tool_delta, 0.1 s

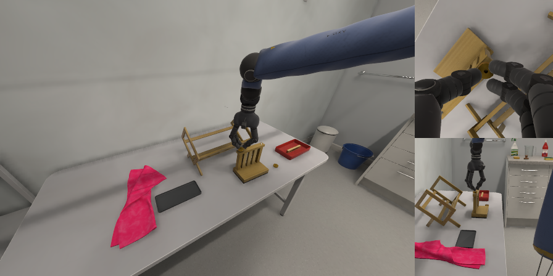R 173 397 565, 0 100 0, -90 0 43, 8, tips 0 -15 174, 15 16 176, -15 15 177. Base. Camera 597, 0 54 84, 100 0 0

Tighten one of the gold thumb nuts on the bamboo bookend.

R498500500500500453501t500499502i500500501m500500501 B500500500
